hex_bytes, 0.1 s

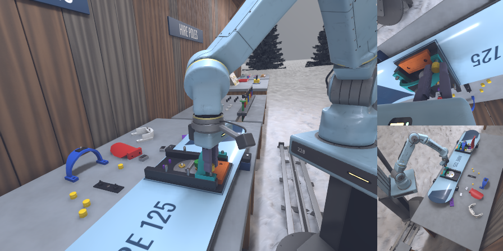R 31 215 378, -2 100 1, -61 0 -79, 15. Base. Camera 325, -2 30 95, 100 7 0

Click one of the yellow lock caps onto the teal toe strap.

8057FC82A800800800DF9800800800
